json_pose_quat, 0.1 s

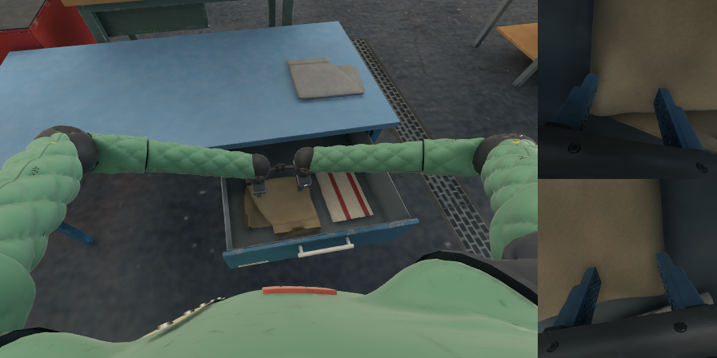R 642 -230 606, 18 0 -98, 98 -1 18, 58. L 643 -58 605, 18 0 -98, -98 1 -18, 58. Base. Head -10 58. Camera 132 -15 1507, 52 -9 -85, -17 -98 0
{"right": {"position": [0.642, -0.230, 0.606], "rotation": [0.063, 0.708, 0.701, 0.062], "gripper": 0.058}, "left": {"position": [0.643, -0.058, 0.605], "rotation": [0.064, -0.700, 0.708, -0.063], "gripper": 0.058}, "base": [0.000, 0.000, 0.000], "head": [-0.174, 1.011]}

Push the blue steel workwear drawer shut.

{"right": {"position": [0.652, -0.230, 0.607], "rotation": [0.079, 0.706, 0.699, 0.078], "gripper": 0.070}, "left": {"position": [0.653, -0.058, 0.606], "rotation": [0.077, -0.699, 0.706, -0.079], "gripper": 0.070}}
